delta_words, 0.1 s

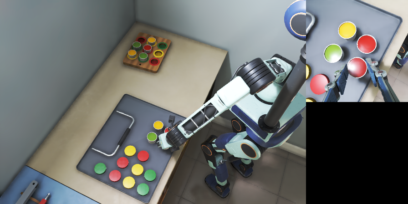R 61 1241 632, -12 92 37, 95 0 31, 46. Base. Camera 2072, 0 82 57, 100 0 0

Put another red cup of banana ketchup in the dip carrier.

R left 1 up 24 away 2 tipaway 0 close 2
